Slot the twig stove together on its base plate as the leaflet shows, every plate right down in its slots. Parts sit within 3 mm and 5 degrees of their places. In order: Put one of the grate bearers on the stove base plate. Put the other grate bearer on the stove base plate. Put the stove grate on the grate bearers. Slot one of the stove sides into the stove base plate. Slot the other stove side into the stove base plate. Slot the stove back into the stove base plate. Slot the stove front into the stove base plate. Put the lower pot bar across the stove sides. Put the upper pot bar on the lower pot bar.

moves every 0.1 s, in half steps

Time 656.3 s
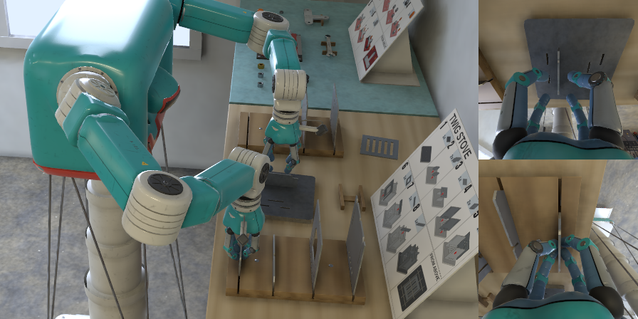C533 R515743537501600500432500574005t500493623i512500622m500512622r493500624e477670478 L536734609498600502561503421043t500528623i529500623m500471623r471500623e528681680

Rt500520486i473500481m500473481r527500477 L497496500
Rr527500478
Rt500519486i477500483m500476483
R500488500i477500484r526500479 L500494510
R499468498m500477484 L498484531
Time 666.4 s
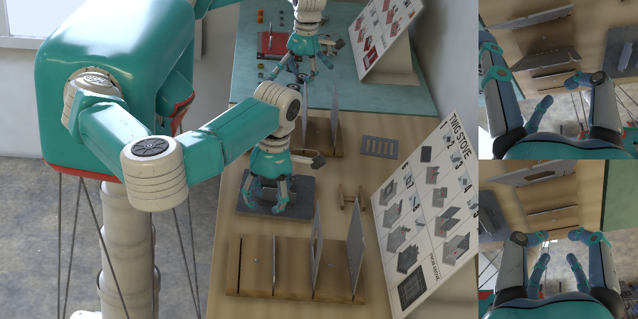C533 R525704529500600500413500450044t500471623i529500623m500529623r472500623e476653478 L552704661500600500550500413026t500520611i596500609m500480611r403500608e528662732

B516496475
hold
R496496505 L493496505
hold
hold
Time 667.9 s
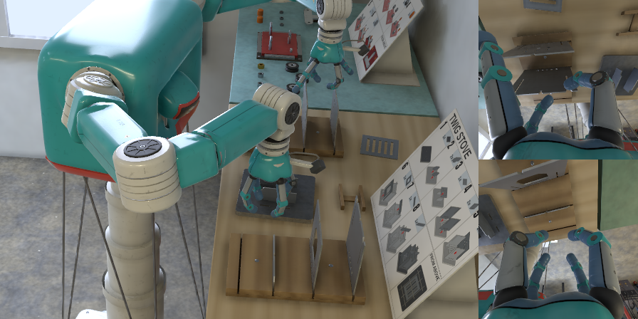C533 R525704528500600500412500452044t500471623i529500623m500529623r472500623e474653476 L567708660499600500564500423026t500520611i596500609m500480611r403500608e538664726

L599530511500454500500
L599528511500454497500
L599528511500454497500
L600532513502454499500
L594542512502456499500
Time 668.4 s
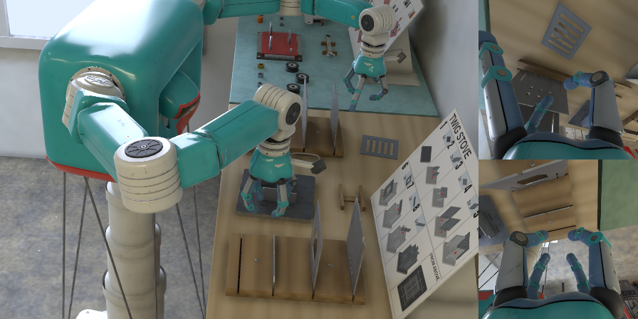C533 R526704528500600500412500452044t500471623i529500623m500529623r472500623e474653476 L595717663499600500590501457026t500520611i596500609m500480611r403500608e544669716

L585554509500460497500
L563572506500470497500
L545582505499480498500
L524576503499488498500
L508560501
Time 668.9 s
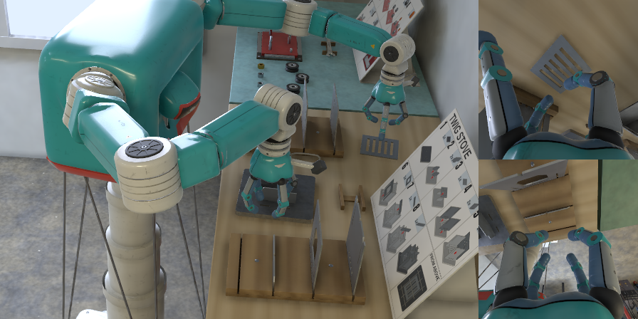C533 R526704528500600500412500452044t500471623i529500623m500529623r472500623e474653476 L608737664499600500598501478026t500520611i596500609m500480611r403500608e548678704

L500530500
L498508501
hold
hold
hold
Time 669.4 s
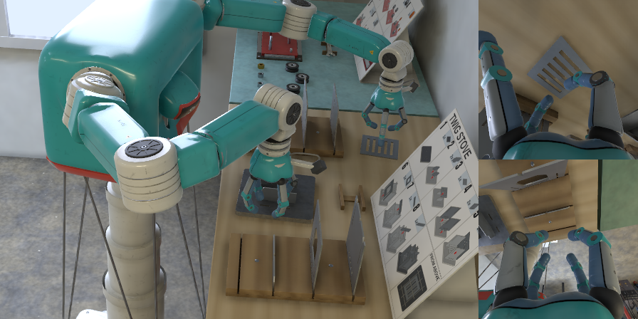C533 R526704528500600500412500452044t500471623i529500623m500529623r472500623e474653476 L608740665500600500597500478026t500520611i596500609m500480611r403500608e548680703

L499514498
L500534493
L500550493500498500500
L499552496
L498542497
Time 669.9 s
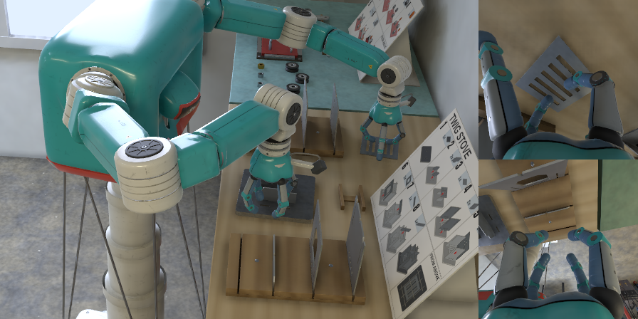C533 R526704528500600500412500452044t500471623i529500623m500529623r472500623e474653476 L608751663499600500598501479026t500520611i596500609m500480611r403500608e547685700

L497528500
L498514501
hold
hold
Lm500499501
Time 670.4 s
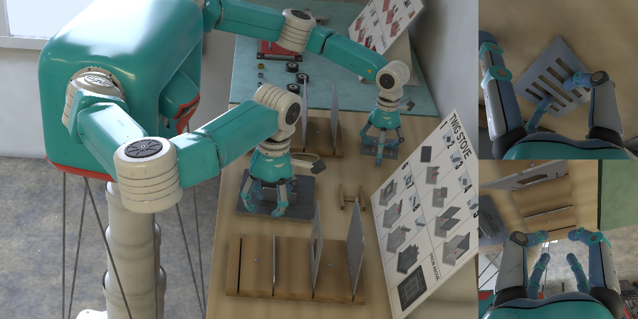C533 R525704528500600500412501452044t500471623i529500623m500529623r472500623e474653476 L608754663500600500598500479026t500520610i596500609m500480611r403500608e547686699

Lt500497501m500503501
L498500501t500496501m500504501
L498498501
L500500500t500496500m500504500
Lt500501500m500501500
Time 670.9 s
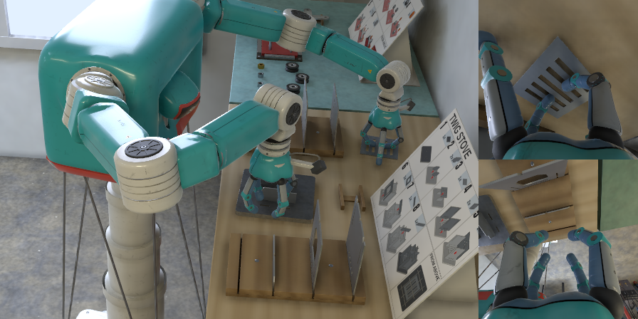C533 R525704528500600500412500452044t500471623i529500623m500529623r472500623e474653476 L609753663500600500598500479020t500516611i596500609m500483612r403500608e547686699

Lt500498498i499500500m500506497r502500502
L498502501t500495496i497500503m500510493r505500504
Lt500493495i494500505m500512492
Li494500505r505500504
L498500501i494500504r505500504
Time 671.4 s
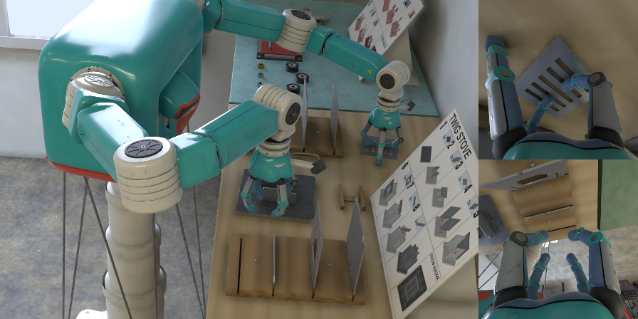C533 R525704528500600500412500452044t500471623i529500623m500529623r472500623e474653476 L609754663500600500598500479020t500517611i590500614m500483611r409500613e547686699

L498492501i495500504r505500504
L498484501r506500504
L498476501i494500504r506500504
L497472500i497500502r506500504
L498474497r506500503
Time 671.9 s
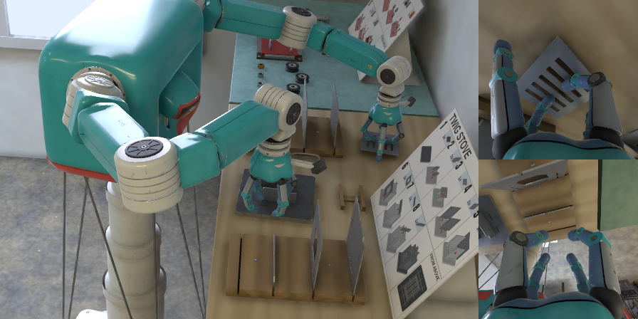C533 R526704528500600500412500452044t500471623i529500623m500529623r472500623e474653476 L608750663500600500598500478020t500517611i584500618m500483611r416500618e547685700

L497476495i498500501r505500503
L491478487500506500500
L484478474500512500500r504500502
L477484460499516498500i498500501r503500501
L470488450500518500500
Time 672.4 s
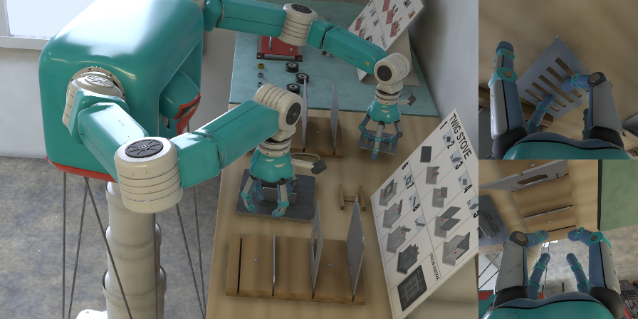C533 R526704528500600500412500452044t500471623i529500623m500529623r472500623e474653476 L605746656500600500595500470020t500517611i582500619m500483611r423500621e548683701

L463492445500522500500i497500501r502500501
L461490442500526500500
L459490446500526500500i497500501
L459488448500526500500i496500502
L458488454500526500500
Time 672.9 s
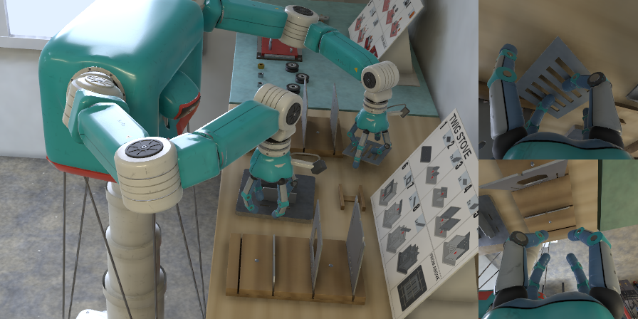C533 R526704528500600500412500452044t500471623i529500623m500529623r472500623e474653476 L594744641500600500585500448020t500517611i577500621m500483611r424500622e548683698

L458488458500526500500
L457486464500526500500
L455486468500526500500
L455486471500526500500
L456486472500526500500
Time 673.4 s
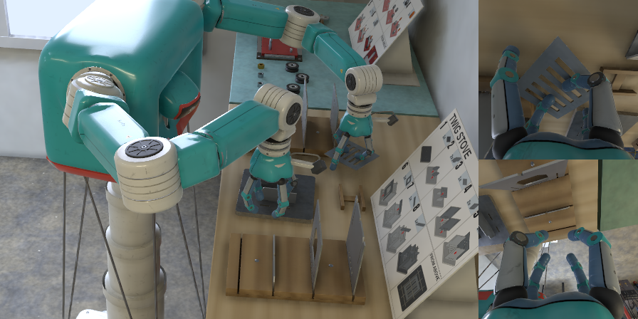C533 R526704528500600500412500452044t500471623i529500623m500529623r472500623e474653476 L583741632500600500570500428020t500517611i575500622m500483611r424500622e549682696

L458486471500526500500
L456488472500526500500
L456486472500526500500
L456486472501526502500
L455486471501526502500
